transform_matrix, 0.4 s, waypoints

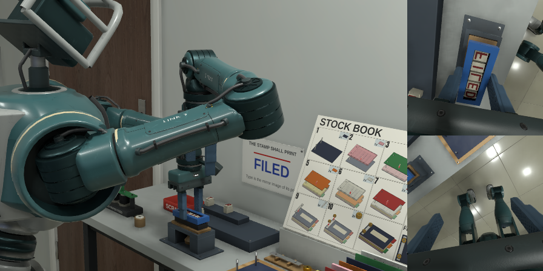R 352 -5 304, 0 0 -100, 0 -100 0, 110. L 421 253 94, 1 -2 -100, -93 -36 -1, 40. Base. Camera -81 -1192 651, 34 91 -22, 94 -35 1
right matrix: 1.000 -0.001 0.000 0.352 -0.001 -1.000 0.001 -0.005 0.000 -0.001 -1.000 0.304; gripper: 0.110
left matrix: 0.358 -0.934 0.015 0.421 -0.934 -0.358 -0.018 0.253 0.022 -0.008 -1.000 0.094; gripper: 0.040
base: 0.000 0.000 0.000

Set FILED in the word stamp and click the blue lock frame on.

right matrix: 1.000 -0.001 0.001 0.352 -0.001 -1.000 0.000 -0.005 0.001 0.000 -1.000 0.304
left matrix: 0.358 -0.934 0.014 0.421 -0.933 -0.358 -0.017 0.252 0.021 -0.007 -1.000 0.090; gripper: 0.028
